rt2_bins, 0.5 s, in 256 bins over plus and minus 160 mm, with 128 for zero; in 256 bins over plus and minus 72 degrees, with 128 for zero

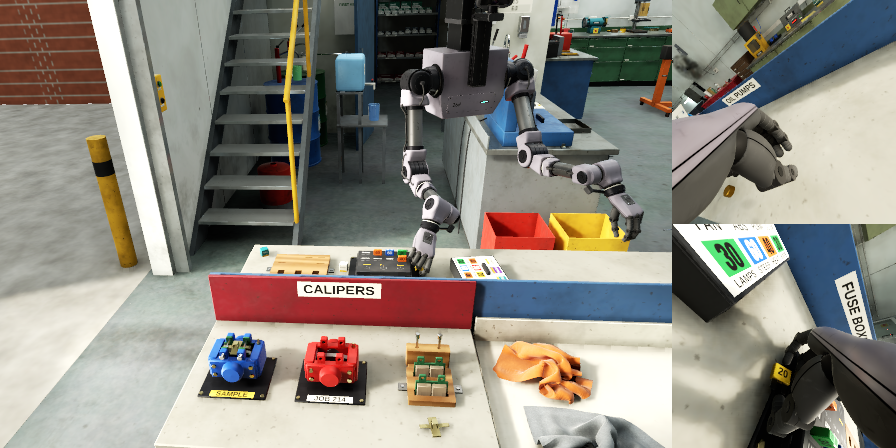R 496 -399 9, -16 -38 -91, 94 -33 -2, 27, tips 15 17 108, 24 76 110, 5 44 74, -11 40 66, -27 38 59. L 671 257 114, 11 2 -99, -99 -8 -11, 20, tips 15 -29 124, 22 -65 125, 5 -64 125, -11 -40 66, -27 -38 59. Base. Camera 1764 -1012 884, -87 23 -45, 27 96 -3

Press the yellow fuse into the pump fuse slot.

0 128 128 124 128 128 128 193 128 132 128 128 125 128 128 128 128 128 128 128 128 128 128 128 128 128 128 128 128 200 128 128 128 128 128 128 128 128 128 128 128 128 128 128 128 128 128 128
